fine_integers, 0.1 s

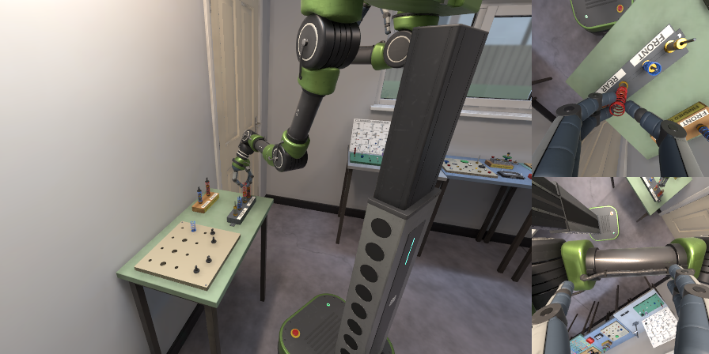R 250 -232 1642, 0 0 -100, 100 0 0, 126, tips 0 -75 146, 12 74 147, -12 74 147. L 567 156 962, -2 -11 -99, 23 97 -11, 11, tips 0 14 145, 12 -14 146, -12 -16 146. Base. Camera -365 775 1537, 70 -57 -43, -63 -78 2
24956,-23226,164187,-22204,-22201,19,12610,0,-7484,14559,1152,7362,14675,-1151,7362,14675,56725,15569,96226,-3687,-31050,1731,1136,0,1358,14496,1152,-1390,14645,-1151,-1585,14619,0,0,0

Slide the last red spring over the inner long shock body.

24966,-23234,164184,-22214,-22200,16,12610,0,-7483,14560,1152,7360,14675,-1152,7360,14675,56728,15520,94224,-3697,-31061,1731,0,0,805,14290,1152,-930,14461,-1151,-1002,14426,4,-9,-2
